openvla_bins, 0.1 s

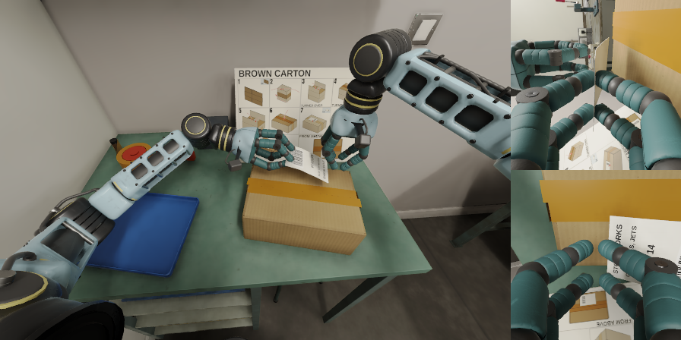R 193 -24 485, 0 70 71, -99 -12 11, 4, tips 19 -10 131, 19 10 131, -19 11 132, -19 -11 131. L 78 -36 501, 97 25 2, -19 66 73, 0, tips 19 6 130, 19 -7 130, -19 -8 131, -19 5 131. Base. Head 18 46. Camera 508, 0 -70 -72

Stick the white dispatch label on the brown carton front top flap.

123 130 132 128 128 128 8 128 128 128 128 128 128 128 128 128 128 128 128 127 132 132 131 115 140 0 128 128 128 128 128 128 128 128 128 128 128 128 128 128 128 128 128
